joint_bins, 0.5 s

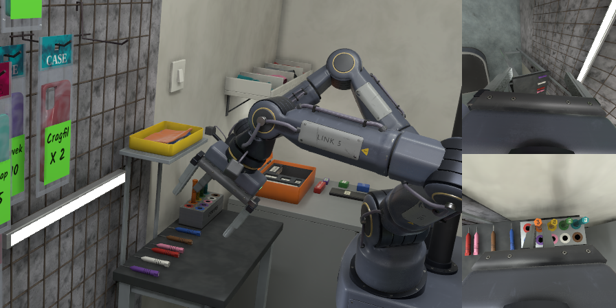R joints 2 49 12 90 -81 25 64, 650 -141 109, 58 4 -81, 7 -100 0, 12. L joints -59 -40 -58 111 -55 64 -80, 373 432 290, 50 -2 -87, 86 7 50, 110. Torso joints 508. Base. Camera -66 1416 713, 36 -89 -28, -91 -40 10

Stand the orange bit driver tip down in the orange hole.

126 133 122 128 119 123 138 22 128 128 128 128 128 128 128 255 128 128 128 128
